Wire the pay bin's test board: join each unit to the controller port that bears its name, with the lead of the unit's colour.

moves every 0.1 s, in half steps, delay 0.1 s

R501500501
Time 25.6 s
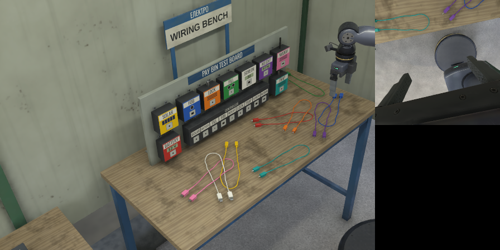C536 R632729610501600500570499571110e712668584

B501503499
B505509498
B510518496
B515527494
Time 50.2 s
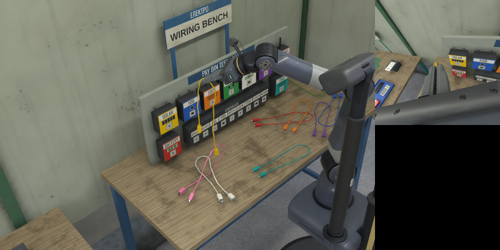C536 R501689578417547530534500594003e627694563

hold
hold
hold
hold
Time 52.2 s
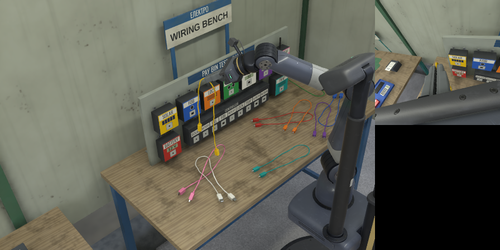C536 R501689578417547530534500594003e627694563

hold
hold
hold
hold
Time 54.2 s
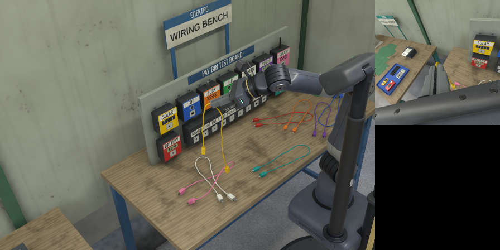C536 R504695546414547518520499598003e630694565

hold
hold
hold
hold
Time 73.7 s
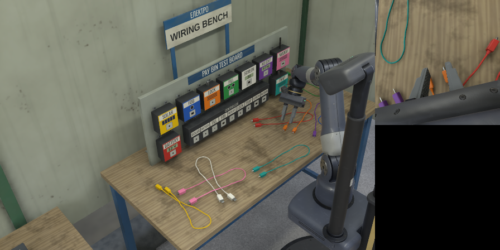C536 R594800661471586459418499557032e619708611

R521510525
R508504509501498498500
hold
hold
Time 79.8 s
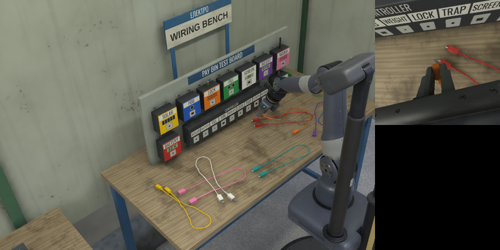C536 R560793667463587533565499576014e614697583

R466526529500522503500
R468530533502514501500
R474526528500506500500
R485516519
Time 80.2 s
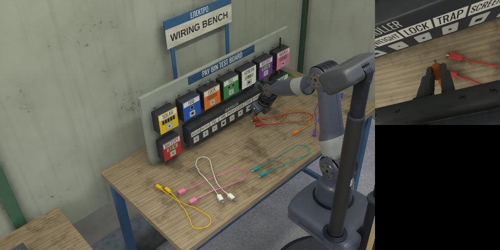C536 R554798672469587539578499563014e608699589

R495506509
hold
R501498498
hold
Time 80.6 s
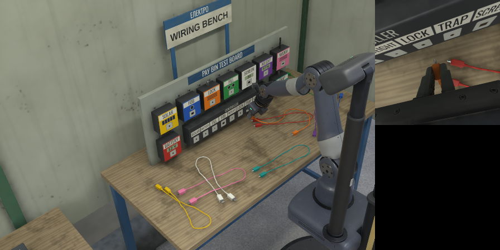C536 R552801675469587539578499562014e606701593

R493498502
R479498506500498500500
R470500509500496500500
R471500513
R477498515
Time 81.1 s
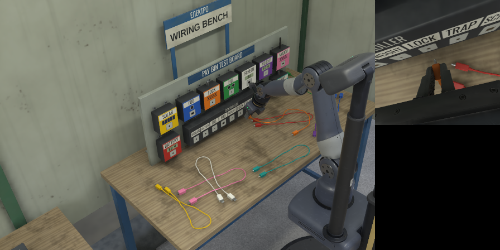C536 R548801676469587539577499563014e604702594

R484498513
R487498513
R487498515502498501500
R484498516
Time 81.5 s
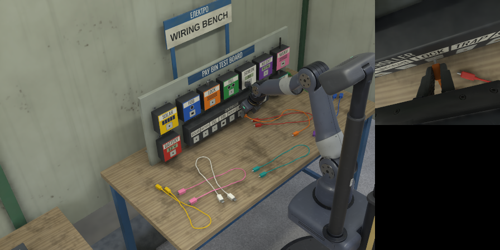C536 R544801680469587539577499564014e601704597

R482498519505500504500
R481498520
hold
R491498511
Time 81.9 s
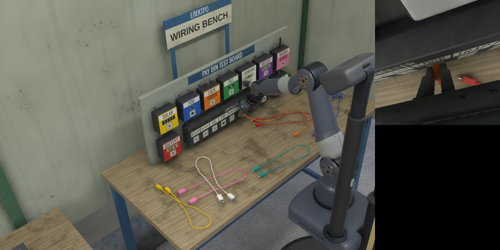C536 R542801681469587539577499564014e600705599

R499498502500500503500
R503498497499500502500
R503498497500500500500
R501498496
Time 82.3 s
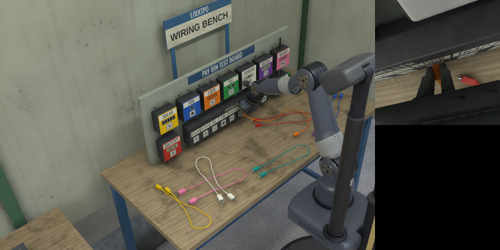C536 R542801681468586539577500564014e601705598

hold
hold
R503498497500500500517
hold
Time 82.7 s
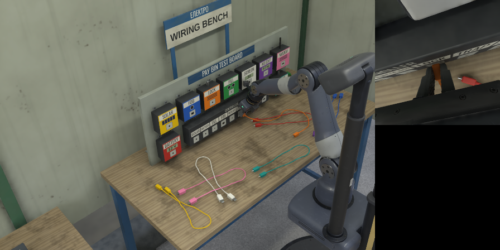C536 R542801681468586539577499564014e601705598

hold
hold
R504492495
R510478488
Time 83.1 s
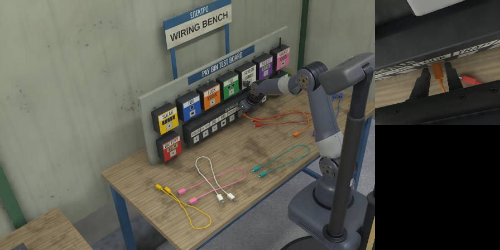C536 R542801681468586539577499564031e601704598

R527468473500494500500
R551466457500484500500
R565476450500474500500
R562492456500468500500
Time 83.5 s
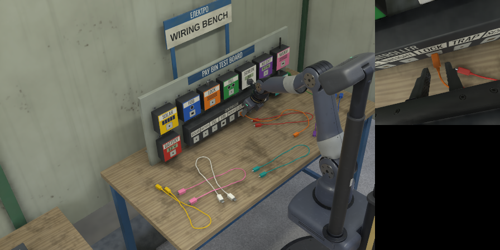C536 R548795675466586537573499568031e606701591

R552504468498464499500
R548506477498462499500
R542506483500462500500
R541506485500462500500
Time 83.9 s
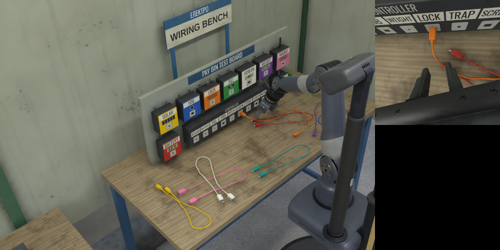C536 R560794667458587527553499585031e614698586

R540506486500462500500
R539508488501462498500
R537508489501462498500
R536506491500462500500
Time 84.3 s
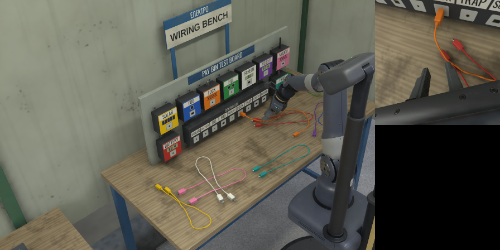C536 R569796664452586514527499596031e617698588

R536504491498462499500
R536506491498462499500
R538506492500462500500
R536506494500462500500
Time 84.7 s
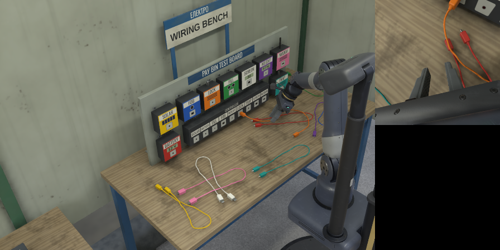C536 R576797662450587499498500600031e619699593

R535506492501462498500
R535508492501462498500
R536506494500462500500
R538506495500464500500
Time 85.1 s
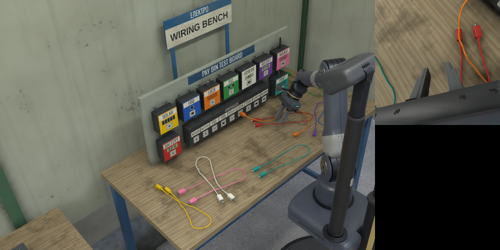C536 R585799660453587483465499594031e620702600

R535506495500464500500
R536506494500462500500
R536506494500462500500
R535506495501462498500
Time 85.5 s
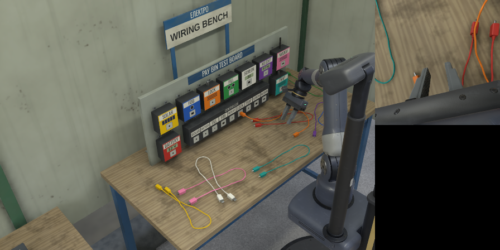C536 R593800659459586471441499580031e622704605

R537506496500462497500
R535506498498464499500
R528506497500470500500
R520502498500478500500
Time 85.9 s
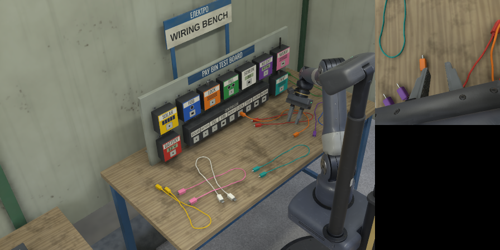C536 R600802658468586461422500563031e622706608

R513500497500488500500
hold
hold
hold
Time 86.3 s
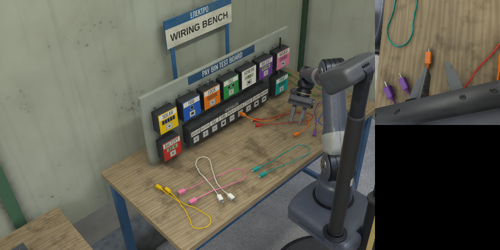C536 R603802658472586458416499555031e622707610

R499502494500506500500
R499504486500512500500
R499506473500522500500
R498508465500530500500
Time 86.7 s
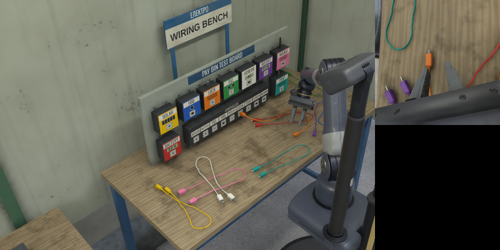C536 R602803656470586460420500560031e623706608

R499508463500534500500
R498508465500532500500
R497506472500524500500
R500506482500516500500
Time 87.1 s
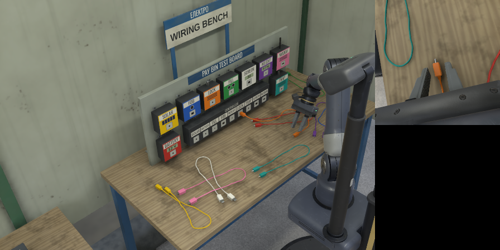C536 R602805647461586469438500578031e624702599

R501510493
R500518497500502500500
R500526500
R500530500
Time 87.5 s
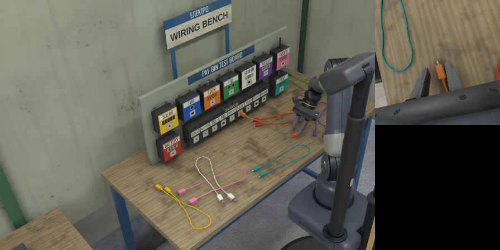C536 R602808646459587471441500580031e625702599

R500524500
R501516498
hold
hold
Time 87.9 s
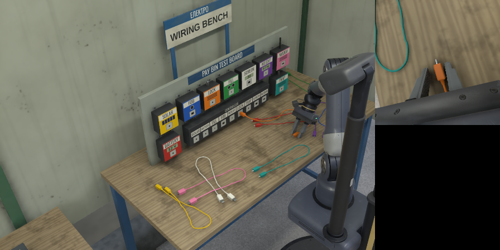C536 R602812646459586470440500580031e625703602

R503504503
R507504504
R511504506
R511504509
hold
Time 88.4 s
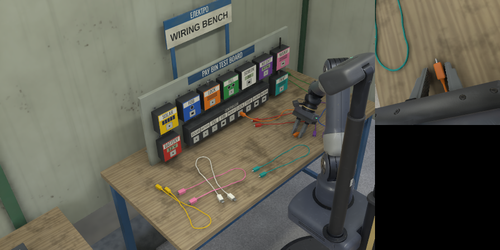C536 R602812647459586470441500581031e625703603

hold
hold
R505504504503498500469
hold
hold
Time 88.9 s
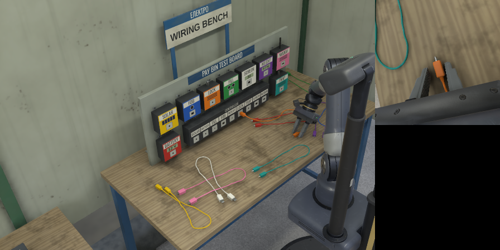C536 R603812647459586470441500580031e625704603

R501504506504500498500
hold
hold
R499500502
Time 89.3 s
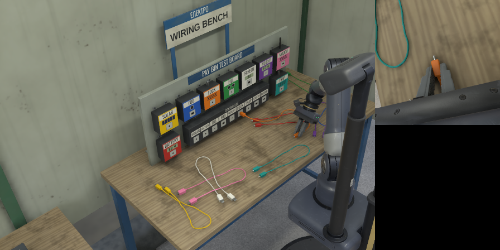C536 R604812647459586470440500580014e625704603

R499486502
R494468501
R477444497500506500500
R455428492500514500500
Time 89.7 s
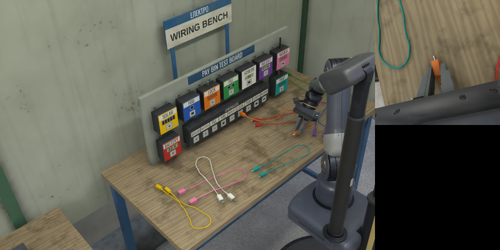C536 R601806648459587472442499581014e624701598

R429430486500522500500
R412444484499528502500
R405452484499530502500
R403452485499532502500
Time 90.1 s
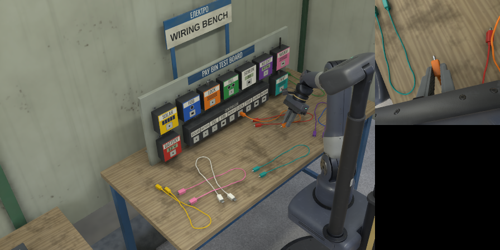C536 R586794645456587479456500590014e621698588

R402452484500534503500
R403452485500534503500
R406452485499536502500
R408454486499538502500
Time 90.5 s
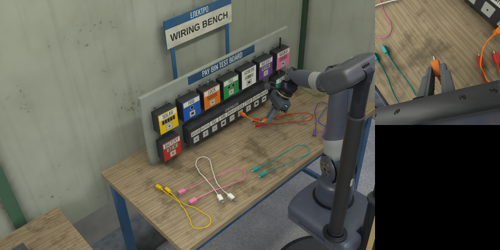C536 R565784642451587490480500598014e619695577

R411456489502538501500
R418458489502536501500
R425462490499538502500
R430464491499538502500
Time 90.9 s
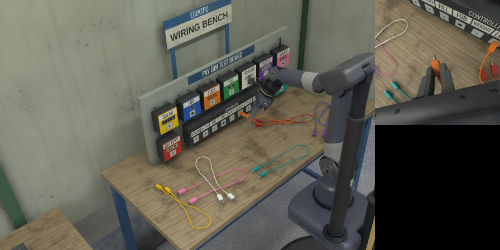C536 R543773640451587506512499599014e618695571

R435466491500538503500
R442470491500538503500
R450472495499538502500
R456476497500536500500
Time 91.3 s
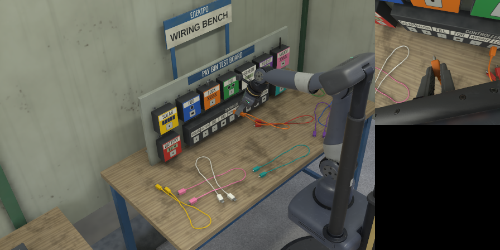C536 R530767639454587520540499592014e616695570

R461478497500536500500
R468482497499538502500
R474486500499538502500
R477488502499536502500
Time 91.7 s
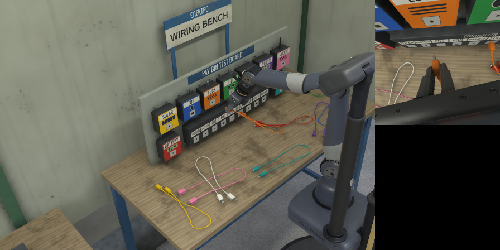C536 R522763638462586532564499577014e613695571

R470496517500534500500
R463500532500528500500
R466506534500516500500
R477504528
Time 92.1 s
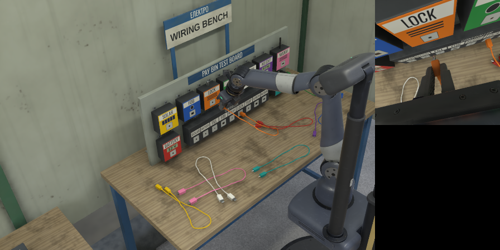C536 R515763644469587539577499563014e604697576

R489502517
hold
hold
hold
